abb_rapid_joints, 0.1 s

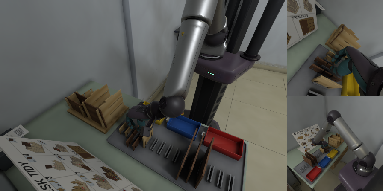R joints -16 52 5 89 -62 59 133, 591 39 68, 5 -13 -99, 34 -93 14, 15, tips 15 32 124, 23 61 126, 6 62 125, -10 40 66, -21 39 60. Torso joints 682. Base. Camera 767 361 558, -44 -61 -66, -79 61 -5
MoveAbsJ [-16.0,52.4,5.1,89.2,-62.4,58.7,133.0], vmax, fine, tool0;
g_MoveTo 14.5;
Set_thumb [14.8,32.0,124.2];
Set_index [23.4,61.1,125.6];
Set_middle [6.1,61.9,125.4];
Set_ring [-9.7,40.3,66.0];
Set_little [-20.8,38.7,59.7];
Set_torso [681.9];
Set_base [0.0,0.0,0.0];

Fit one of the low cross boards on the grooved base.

MoveAbsJ [-16.0,52.8,5.0,89.0,-62.5,58.5,133.2], vmax, fine, tool0;
g_MoveTo 13.7;
Set_thumb [14.9,32.9,123.7];
Set_index [23.4,60.1,125.1];
Set_middle [6.2,62.0,125.4];
Set_ring [-9.8,40.6,66.0];
Set_little [-21.3,38.7,59.7];
